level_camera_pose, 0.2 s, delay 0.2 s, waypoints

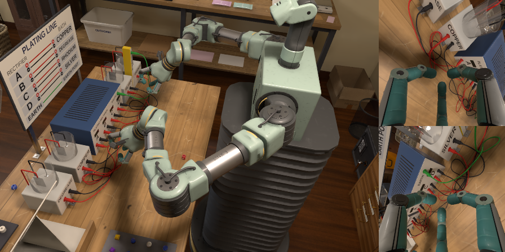R -137 798 1069, -58 81 13, 79 59 -18, 23, tips 0 -20 133, 17 10 133, -17 10 133. L -206 844 736, -56 81 16, -78 -58 23, 24, tips 0 20 133, 17 -10 133, -17 -10 133. Base. Camera 1829, 4 69 72, 100 -6 0
R466699517442581513579559482023t500500500i500500500m500500500 L448711434444581516422442523024t500500500i500500500m500500500 B500500500

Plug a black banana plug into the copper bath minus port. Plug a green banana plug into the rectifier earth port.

R466699517443581513579558482024 L449711434444581517422441522025i501499500
